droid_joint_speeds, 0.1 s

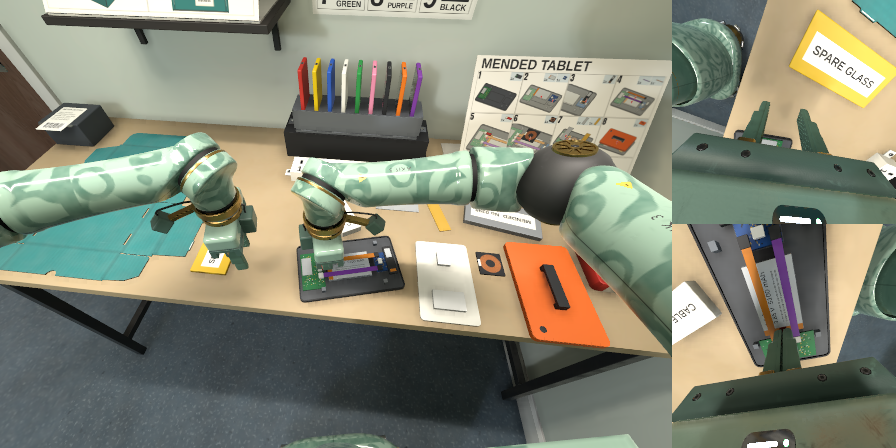R joints 85 12 -99 89 -132 94 137, 456 -10 31, 0 0 -100, -100 -7 0, 0. L joints 84 37 -91 104 -134 100 131, 465 149 71, 1 -1 -100, 100 6 1, 40. Torso joints 305. Base. Head -4 52. Camera 154 -6 535, 62 -5 -78, -7 -100 0

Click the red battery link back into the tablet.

[-0.05, -0.01, -0.02, -0.04, -0.03, -0.04, 0.01, 1.00, 0.00, 0.00, 0.00, 0.00, 0.00, 0.00, 0.00, 0.64, 0.000, 0.000, 0.000, 0.00, 0.00, 0.00]
